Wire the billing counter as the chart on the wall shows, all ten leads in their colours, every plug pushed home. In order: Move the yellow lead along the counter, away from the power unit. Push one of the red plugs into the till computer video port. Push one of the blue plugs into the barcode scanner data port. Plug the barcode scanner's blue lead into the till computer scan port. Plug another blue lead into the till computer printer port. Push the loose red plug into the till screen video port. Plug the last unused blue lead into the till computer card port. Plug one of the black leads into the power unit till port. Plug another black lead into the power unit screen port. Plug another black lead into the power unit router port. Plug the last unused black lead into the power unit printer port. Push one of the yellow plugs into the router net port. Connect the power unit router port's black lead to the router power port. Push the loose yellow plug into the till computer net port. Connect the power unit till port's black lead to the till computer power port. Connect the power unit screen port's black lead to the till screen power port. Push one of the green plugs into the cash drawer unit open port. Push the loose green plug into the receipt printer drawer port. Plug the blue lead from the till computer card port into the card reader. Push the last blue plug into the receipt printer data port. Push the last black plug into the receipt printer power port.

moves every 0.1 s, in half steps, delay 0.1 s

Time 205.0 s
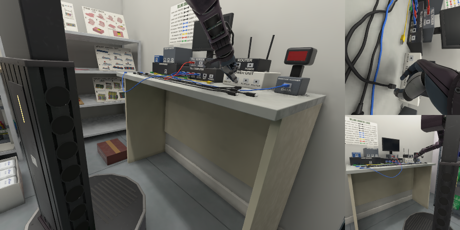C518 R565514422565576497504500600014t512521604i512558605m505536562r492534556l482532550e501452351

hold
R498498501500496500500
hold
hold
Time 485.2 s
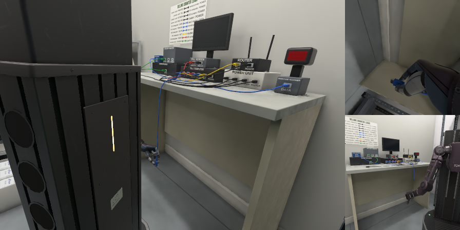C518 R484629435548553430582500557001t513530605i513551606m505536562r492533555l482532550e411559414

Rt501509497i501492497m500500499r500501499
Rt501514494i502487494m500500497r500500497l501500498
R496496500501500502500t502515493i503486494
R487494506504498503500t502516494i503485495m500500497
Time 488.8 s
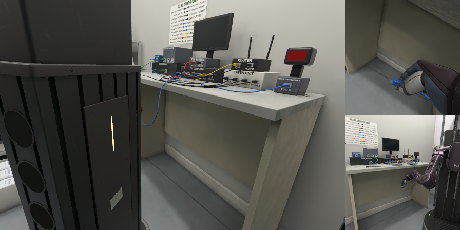C518 R449577466483597519578501563000t514531605i515549606m506537553r491536547l481535543e376537421

R499480498e502480499
R499472498e502472499
R499464498e500466500
R499454498e501458502
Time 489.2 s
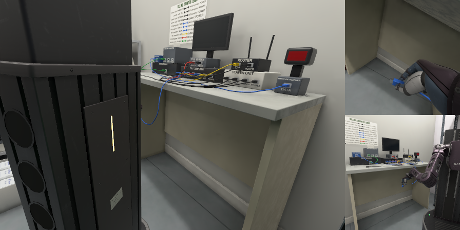C518 R448573466483597519578501563000t514531605i515549606m506537553r491536547l481535543e376533421

R499448498e502454504
R501448497e502454504
R502450499e502454504
R500450500e501454502
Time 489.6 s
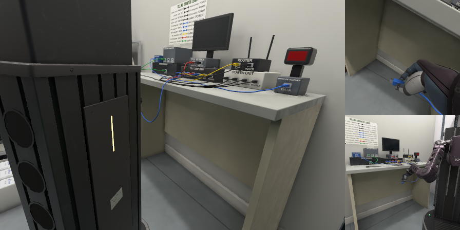C518 R448563466483597519578501563000t514531605i515549606m506537553r491536547l481535543e375525422

R499452498e501454502
R499456498e500456500
R499456498e500456500
R499454498e501456502
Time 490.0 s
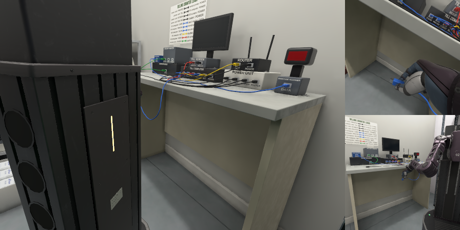C518 R448554466483597519578501563000t514531605i515549606m506537553r491536547l481535543e375516422

R501458497e502458499
R501456497e503456501
R499452498e501454502
R499456498e501456502
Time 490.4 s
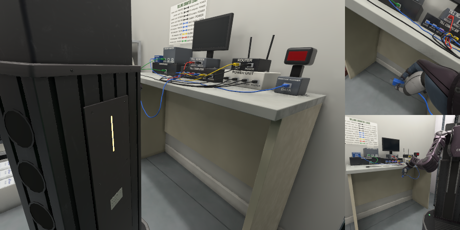C518 R449546465483597519578501563000t515531605i515549606m506537553r491536547l481535543e376507422

R500458500e502458499
R500456500e503456501
R499452498e501454502
R499454498e501456502
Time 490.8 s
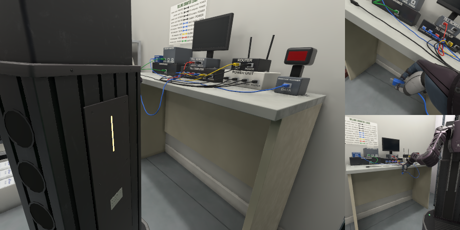C518 R449537466483597519578501563000t515531605i515549606m506537553r491536547l481535543e375499422

R499456498e501458502
R499460498e502460499
R499460498e502458499
R501456497e503456501
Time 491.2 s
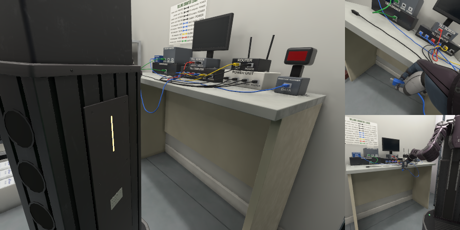C518 R448528466483597519578501563000t515531605i515549606m506537553r491536547l481535543e375488422

R501454497e503454501
R499454498e501454502
R499452498e501456502
R499456498e501458502
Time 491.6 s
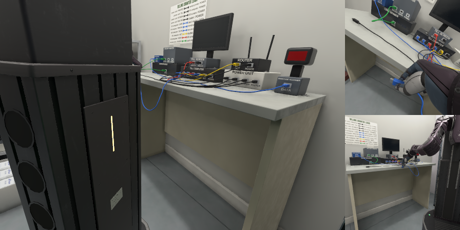C518 R448519466483597519578501563000t515531605i515549606m506537553r491536547l481535543e375479422

R499456498e503458501
R499458498t502515495e502458499
R499454498e503456501
R499454498e501456502
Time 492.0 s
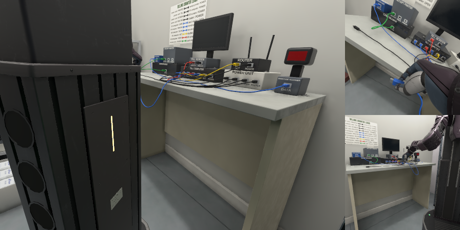C518 R448511466483597519578501563000t515531605i515549606m506537553r491536547l481535543e375473422

R499456498e501458502
R499460498e503460501
R501460497e503458501
R501460497e502456499
